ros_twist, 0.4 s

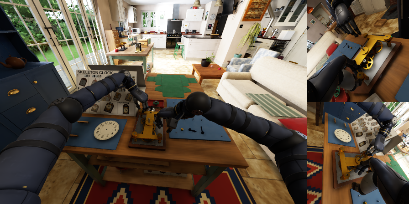R 454 -26 117, 0 0 -100, 66 75 0, 29, tips 15 25 124, 24 69 125, 6 68 125, -10 40 66, -21 39 60. L 616 112 84, 0 -1 -100, 40 92 -1, 14, tips 10 -32 124, 23 -62 125, 6 -60 125, -10 -43 56, -22 -42 51. Base. Camera 139 5 504, 80 5 -60, 6 -100 0

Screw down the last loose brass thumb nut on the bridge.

right_twist: {linear: {x: 0.000, y: 0.000, z: 0.000}, angular: {x: 0.00, y: 0.00, z: 0.00}}
right_gripper: {position: 0.028}
right_thumb: {thumb_x: 0.000, thumb_y: 0.000, thumb_z: 0.000}
right_index: {index_x: 0.000, index_y: -0.003, index_z: 0.000}
right_middle: {middle_x: 0.000, middle_y: -0.003, middle_z: 0.000}
right_ring: {ring_x: 0.000, ring_y: 0.000, ring_z: 0.000}
right_little: {little_x: 0.000, little_y: 0.000, little_z: 0.000}
left_twist: {linear: {x: -0.001, y: 0.001, z: 0.000}, angular: {x: 0.00, y: 0.00, z: 0.00}}
left_gripper: {position: 0.000}
left_thumb: {thumb_x: 0.003, thumb_y: -0.001, thumb_z: 0.000}
left_index: {index_x: -0.001, index_y: 0.003, index_z: -0.002}
left_middle: {middle_x: 0.000, middle_y: 0.005, middle_z: -0.001}
left_ring: {ring_x: 0.000, ring_y: 0.000, ring_z: 0.000}
left_little: {little_x: 0.000, little_y: 0.000, little_z: 0.000}
cmd_vel: {linear: {x: 0.000, y: 0.000}, angular: {z: 0.000}}
